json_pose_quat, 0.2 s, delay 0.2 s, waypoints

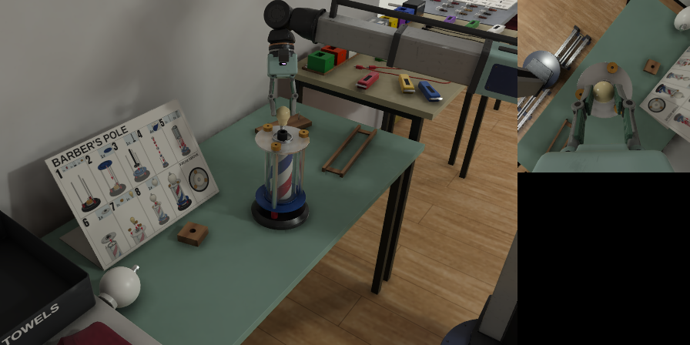R 287 -696 320, 39 32 -86, 64 -77 0, 34. Base. Camera 1225 -81 893, -67 -49 -56, -59 80 0
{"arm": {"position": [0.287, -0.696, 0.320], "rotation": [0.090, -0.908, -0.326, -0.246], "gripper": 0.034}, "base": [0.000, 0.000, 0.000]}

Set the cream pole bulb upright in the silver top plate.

{"arm": {"position": [0.286, -0.696, 0.316], "rotation": [0.092, -0.907, -0.325, -0.252], "gripper": 0.031}}
